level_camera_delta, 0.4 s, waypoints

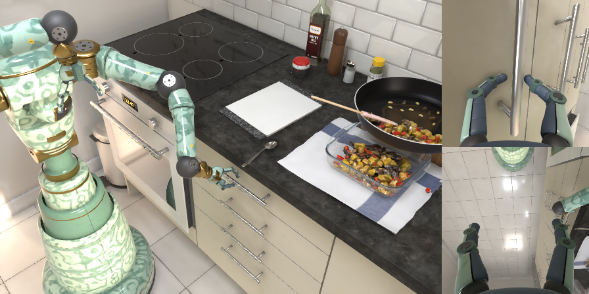R -325 496 754, 0 100 0, 74 0 68, 83, tips 0 -50 96, 0 49 97. L 26 873 869, 78 58 25, -46 79 -42, 19, tips 0 16 96, 0 -15 96. Camera 907, -1 65 76, 100 2 0

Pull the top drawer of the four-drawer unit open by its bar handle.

R500500500500500500500 L498501499500500500483t500492498i500512497
